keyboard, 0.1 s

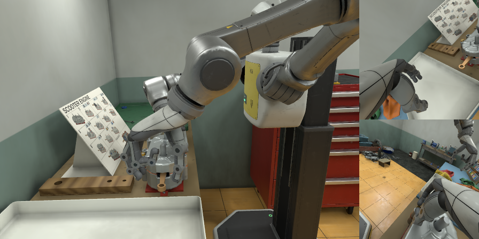R 2 340 750, 25 97 0, 23 -5 -97, 0, tips 18 39 122, 19 62 123, 7 48 69, -11 46 62. L -51 241 435, 0 100 0, 97 0 -26, 58, tips 13 -14 134, 26 -88 135, 7 -88 135, -11 -44 71. Base. Camera 1243, -1 30 96, 100 4 0

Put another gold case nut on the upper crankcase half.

R> thumb 0 -1 0 index 0 1 0
